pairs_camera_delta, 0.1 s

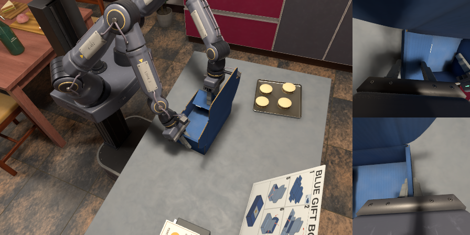R 53 107 1025, 54 71 45, -53 71 -47, 9. L 157 -82 1096, 0 75 66, -53 56 -64, 53. Base. Camera 1759, -10 -60 -79

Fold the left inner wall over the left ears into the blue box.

R: position x=+2 y=+3 z=+6 rotation rx=-0.4 ry=+0.5 rz=-0.8 grip=-2 | L: position x=+1 y=+7 z=+6 rotation rx=+4.7 ry=+5.5 rz=-5.6 grip=-2 | base forward=+0 left=+0 turn_left=+0.0
